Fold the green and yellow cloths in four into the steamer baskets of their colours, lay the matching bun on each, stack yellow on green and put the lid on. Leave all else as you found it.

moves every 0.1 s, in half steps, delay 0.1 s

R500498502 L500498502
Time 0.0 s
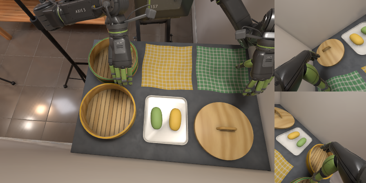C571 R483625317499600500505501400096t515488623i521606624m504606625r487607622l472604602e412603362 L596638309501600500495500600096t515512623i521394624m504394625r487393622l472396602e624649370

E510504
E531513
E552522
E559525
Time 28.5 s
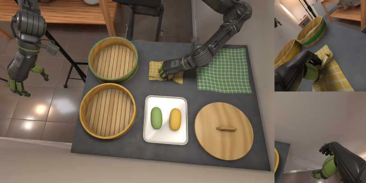C571 R397625301487597480446476419069t515504625i521589625m504589625r488590622l473591608e385600400 L531681339497600499599503490005t516459620i521440623m504437623r488437621l473435609e606636389

L502506504t500497499m500502500r500502500
Lt500496499i500503500r500502500
Lm500502501l500501500
Li500503500r500502500l500501500
Lt500495498i500504499m500502500r500502500l500502500
Lt500494498m500502500r500502500
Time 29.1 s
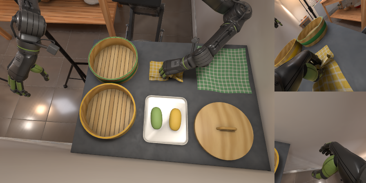C571 R397625301487597480446476419069t515504625i521589625m504589625r488590622l473591608e385600400 L531681339496600500599504490003t516458621i521442624m504440624r488441622l473439609e606636389

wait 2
L504506502m500502500r500501500l500501500
Li500504499
L502504502
L502494504t500494498r500501500
L502482504i499505499m500502500
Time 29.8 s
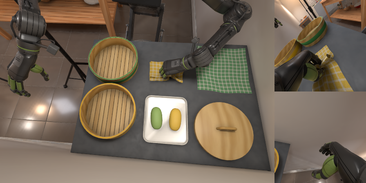C571 R397625301487597480446476419069t515504625i521589625m504589625r488590622l473591608e385600400 L531681339496600500599504490002t516458621i521442624m504441624r488442622l473441609e606636389

L502472502t500493498r500501500l500501500
L500468502i500506499m500502500r500502500
Ll500501500
L498492504t501492497m500503499l500501500
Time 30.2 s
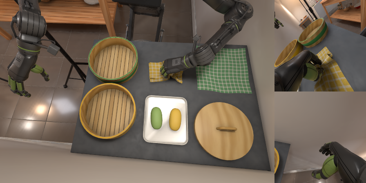C571 R398625301487597480446476419069t515504625i521589625m504589625r488590622l473591608e385600400 L532676339497600500599503490000t516458621i521442624m504442624r488444622l472442609e606635389

L500496502i499507498r500501500l500502500
Lt501491497r500501500
hold
L498498502r500501500
Li500508497m500503499r500501500l500501500
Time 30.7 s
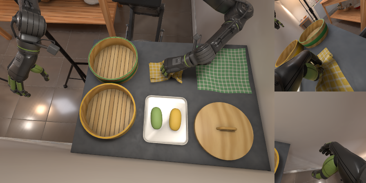C571 R397625301487597480446476419069t515504625i521589625m504589625r488590622l473591608e385600400 L531676340497600500599503490000t516458622i521443625m504443624r488445622l472444609e606634389

L498492502
L500476502t501490496r500501500
L500450502
L498416502498502496500
L496392502498500496500
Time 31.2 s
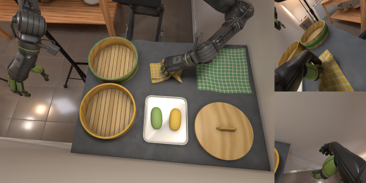C571 R397625301487597480446476419069t515504625i521589625m504589625r488590622l473591608e385600400 L531671339497600500599503490000t516458622i521443625m504443624r488446622l472445609e606633388

L490384497500498498500
L477392488500492500500
R498498502 L452416468500484502500e456478448
L428444450499476508500e450484448
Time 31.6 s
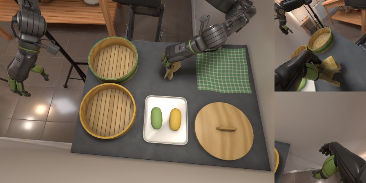C571 R397625301487597480446476419069t515504625i521589625m504589625r488590622l473591608e385600400 L529648338498600500600502492000t516458622i521443625m504443624r488447622l472445609e602628382

L409464438499470512500
L399474431497468514500
L395478429497466514500
L395482429497466514500
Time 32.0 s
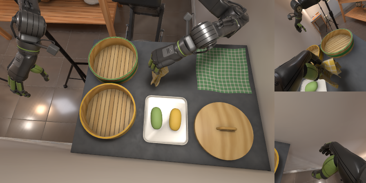C571 R397626300487597480446476419069t515504625i521589625m504589625r488590622l473591608e385600400 L511638325491600498599509512000t516458622i521443625m504443624r488447622l472445609e590625370

L395486429495466514500
L395490429493466513500
L393498429493468511500
L393500429491470511500
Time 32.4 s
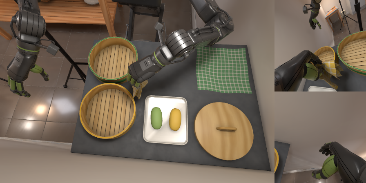C571 R397625301487597480446476419069t515504625i521589625m504589625r488590622l473591608e385600400 L488635309483598493592519536000t516458622i521443625m504444624r488447622l472445609e573624361

L393502429491470511500e404488476
L395504429491470511500
L397508429491472511500
L405518434491474511500
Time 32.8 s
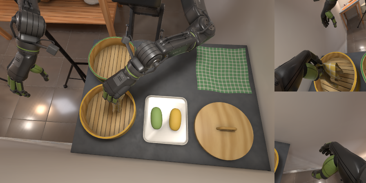C571 R397626301487597480446476419069t515504625i521589625m504589625r488590622l473591608e385600400 L465636293478596485580527553000t516457622i521443625m504444624r488447622l472445609e552622356

L422544445491480507500
L445574459494486505500
L479600482496492506500
L510612505494496505500
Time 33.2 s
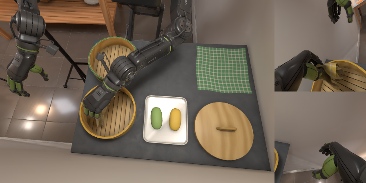C571 R397626301487597480446476419069t515504625i521589625m504589625r488590622l473591608e385600400 L448644281475594478570533563000t516457622i521443625m504444624r488447622l472445609e532623357

L540608529489498509500e572582508
L552592546489500511500
L552570550493502509500t501491497
L541548543
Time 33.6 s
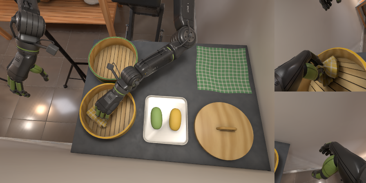C571 R397626301487597480446476419069t515504625i521589625m504589625r488590622l473591608e385600400 L453666285470591471567541562000t516457622i521443625m504444624r488447622l472445609e545639359

L530530529498500502500
L519516518t501492497i499507498m500502500
Lt500501500i500500499m500496501r499493500l499493501
Lt499515502i500489500m500487501r500486500l500489501
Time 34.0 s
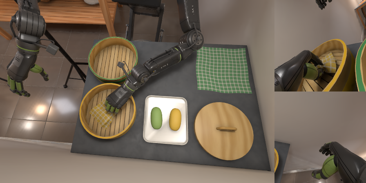C571 R397625301487597480446476419069t515504625i521589625m504589625r488590622l473591608e385600400 L460674291468590470566544561000t516457622i521443625m504444624r488447622l472445609e554647363

L502500502t499523502i500484500m500486500r500483500l500484500
Li500485501m500486501r501489500
L502498502r500491500l501492499
Lt500505500m500496500l500494499
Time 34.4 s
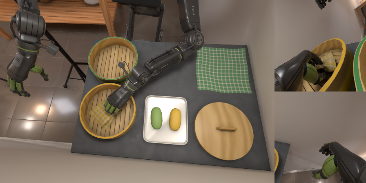C571 R397626301487597480446476419069t515504625i521589625m504589625r488590622l473591608e385600400 L460675291468590470566544561032t515476624i521428625m504430625r488430622l472429610e555647363

Lt500504501
Lt500504501l500497500
Lt500504501
Lt500504500
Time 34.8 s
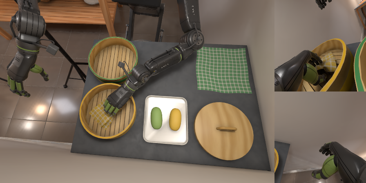C571 R397626301487597480446476419069t515504625i521589625m504589625r488590622l473591608e385600400 L460674291468590470566544561039t515479624i521426625m504426625r487425622l472423609e554647363

Lt500505500
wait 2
Lt500505501
hold
Lt500505501
hold
Lt500506500
L506500504504500496500
L515498513515500485500
L526496522524500476500
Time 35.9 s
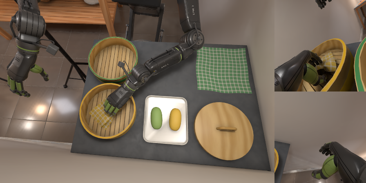C571 R397626301487597480446476419069t515504625i521589625m504589625r488590622l473591608e385600400 L461674292470591472567541562041t515481624i521426625m504426625r487425622l472423609e554646363

L530494525526500472500
L526490522524500474500t500498500
L515486513513500485500t500496500
L505474506504500494500
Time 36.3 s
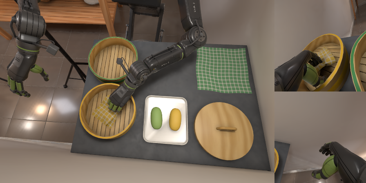C571 R397626301487597480446476419069t515504625i521589625m504589625r488590622l473591608e385600400 L467674297488599490572516567044t515484624i521426625m504426625r487425622l472423609e554639360

L502450502
L506426502
L521418510502498498500t500499500
L543428518504496496500t500492500i500508500m500508500r500509500l500508500
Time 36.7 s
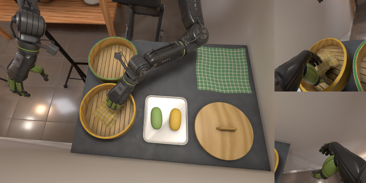C571 R397626301487597480446476419069t515504625i521589625m504589625r488590622l473591608e385600400 L468662297489599491572514568041t515481624i521426625m504426625r487425622l472423609e554634358

L572454532506494497500t500488500i500512500m500511500r500513500l500512500e564476507
L595480544506492495500t500488500i500512500m500512500r500513500l500512500
L610500551509488493500t500499500i500501500m501500500r500505499l500506500
L616506554511488493500t500494498i500503499m500501499r500503499l500504500
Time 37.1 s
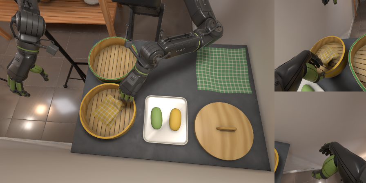C571 R397626301487597480446476419069t515504625i521589625m504589625r488590622l473591608e385600400 L484654305493600494569509572018t515470625i521437626m504437625r487438622l472435609e566629360

L618512556513490493500t500496500i500504500m500504500
L616512556513490493500t500497500m500504500
L616514556511488491500t500498501m500504501
L616512556511488491500t500495499i500503499m500501500e585484563
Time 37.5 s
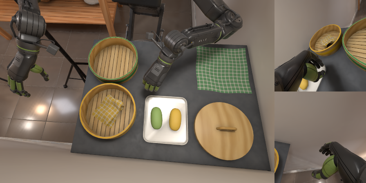C571 R397625301487597480446476419069t515504625i521589625m504589625r488590622l473591608e385600400 L509657317498600501563500578012t515467624i521441626m504439625r487440621l472438609e587629369

L616514556511488493500t500499500i500500499m500501500e582476571
L616514556511488493500i500499500
L614514556513490493500
L614512554513490493500
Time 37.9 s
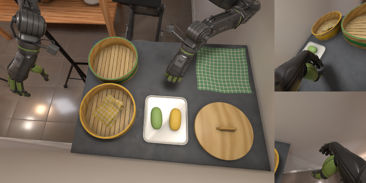C571 R397625301487597480446476419069t515504625i521589625m504589625r488590622l473591608e385600400 L534660329503600508555492583010t515465624i521441625m504440625r487440621l472438609e606625385

L614512554511488493500
L614512556511488491500
L614512554511490491500
L606510551511490493500
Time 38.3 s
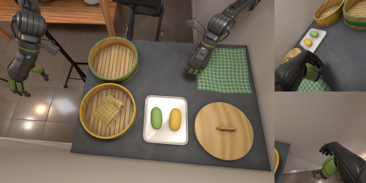C571 R397625301487597480446476419069t515504625i521589625m504589625r488590622l473591608e385600400 L559663341507598516547482586010t515465624i521440625m504440625r487440621l472438609e618618406

L591508544508490495500
L571506536506492495500
L544504522
L519500512502498498500
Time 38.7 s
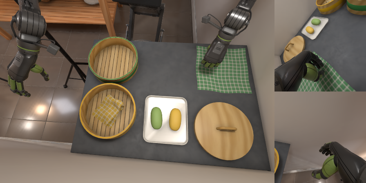C571 R397625301487597480446476419069t515504625i521589625m504589625r488590622l473591608e385600400 L577665349510597522541476588010t515465624i521440625m504440625r487440621l472438609e623609423

L506498504
hold
hold
L498498504
L500518502
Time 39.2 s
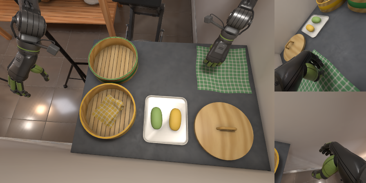C571 R397626301487597480446476419069t515504625i521589625m504589625r488590622l473591608e385600400 L579665350510597523540475588010t515465624i521440625m504440625r487440621l472438609e623608425

L506546502498502498500
L506562502
L504562504
L500544504
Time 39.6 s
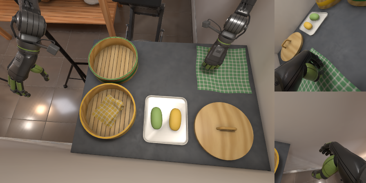C571 R397625301487597480446476419069t515504625i521589625m504589625r488590622l473591608e385600400 L580674350511597523541475588010t515465624i521440625m504440625r487440621l472438609e623608424

L500520504
L500504504
L500502504
L488502505i500498501
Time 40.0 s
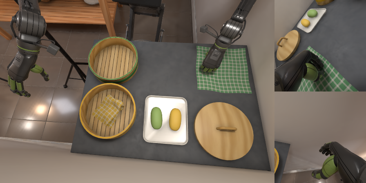C571 R397625301487597480446476419069t515504625i521589625m504589625r488590622l473591608e385600400 L580680350511597522541475588009t515465624i521442625m504441625r487440621l472438609e623609423

L469502506
L441502509i500496501
L415504513i500495502m500499501
L399504514
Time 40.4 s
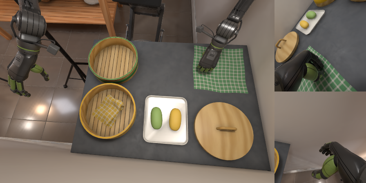C571 R397625301487597480446476419069t515504625i521589625m504589625r488590622l473591608e385600400 L574680350511597522541476588008t515465624i521444624m504442625r487440621l472438609e622610421

L395506513i501493502
L392508515i501492502m500497501
L392508515i501490503m500496502
L394506515i501489503
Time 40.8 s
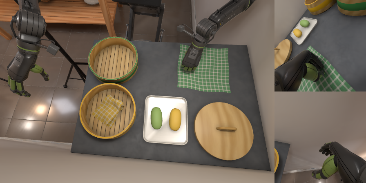C571 R397625301487597480446476419069t515504625i521589625m504589625r488590622l473591608e385600400 L553680352511597522541476588006t515466624i521446624m504444624r487440621l472438609e619619408

L394508515i501487504m499495503
L392508515i501487504m499494503
L392510515i501486504
L394510515i501486504m500493503
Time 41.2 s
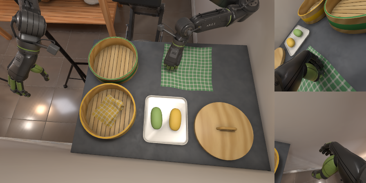C571 R397625301487597480446476419069t515504625i521589625m504589625r488590622l473591608e385600400 L530680354511597522541476588007t515466624i521445624m504443624r487440621l472438609e608631390

L398510516i501485504
L417510513
L441510511i501485503
L467510509i502485503m500494502
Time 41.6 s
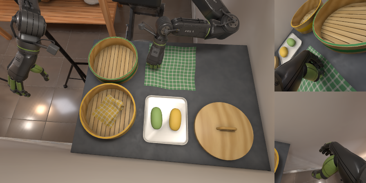C571 R397625301487597480446476419069t515504625i521589625m504589625r488590622l473591608e385600400 L509680356511597522541476588009t515466624i521443625m504441625r487440621l472438609e590640375

Li502484503
Lm500495502
Lm500496502
L500512504
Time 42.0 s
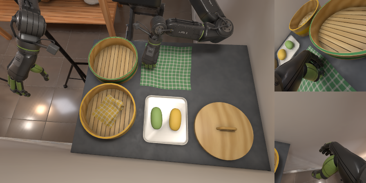C571 R397625301487597480446476419069t515504625i521589625m504589625r488590622l473591608e385600400 L505680356510597521541476588011t515466624i521441625m504439626r487440621l472438609e586642372

R504500502 L500508504
R510502505500498500500 L502504504m500497501
R529508516502494500500 L504488504m500497501
R554514529504492498500 L508468503500498500500t500503500i500485502m500496501r500498500l500498500
R579520541504488498500e498502500 L522454500498496500500t500515500i499478498m500487499r500486500l500487500
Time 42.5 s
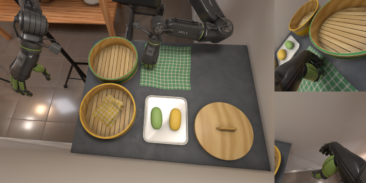C571 R400626302487597480448476418069t515504625i521589625m504589625r488590622l473591608e385601400 L505679357511597522541475588015t515466624i522434627m504437627r487440621l472438609e585641372

R596524548506486498500e502498498 L540450497496496502500t500526500i499482497m500480499r500479501l500478501
R606526555508484497500e506498495 L561458495492494503500t500526500r500475500l500478500
R612530555508482497500 L579472492490490503500i500496499m500486499l501487499
R610530553508482499500 L591482489488490503500l501494499
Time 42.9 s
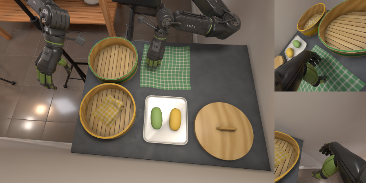C571 R419632312490598483456480412069t515504625i521589625m504589625r488590622l473591608e385601400 L513670356508598519538479590059t515489625i521411625m504419626r487419622l472416610e593635376

R610530553508484499500 L595486488488490503500t500502500l500496499
R610530553508484497500 L595488490488488503500l500497499
R610532555508482497500e539502471 L593486490488488505500
R608532555508482497500 L591486489488490505500
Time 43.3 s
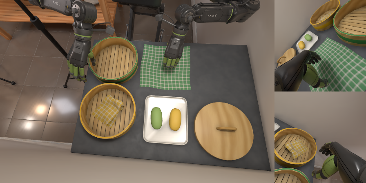C571 R443639323493599487467485407069t515504625i521589625m504589625r488590622l473591608e390603396 L533667353505599511531488594070t515496624i521411625m504411625r487411621l472409609e611627394

R606530555506484497500 L589488491490490503500
R606530555508484497500 L577488492490490503500
R606530553508482499500 L561490493492492503500
R606532553508482499500e567508467 L536494497496494502500
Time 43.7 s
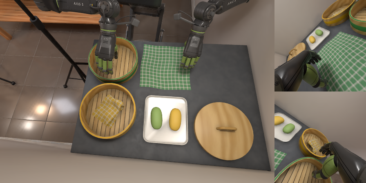C571 R467646335497600491479491403069t515504625i521589625m504589625r488590622l473591608e400604389 L552664350501600502524497597070t515496625i521411625m504411625r487411621l472408608e621613415

R608532553506482497500e573508470 L518496499
R604534553506484497500 L506496500498500500500
R600538550506484497500 L500498502
R587540545506486499500
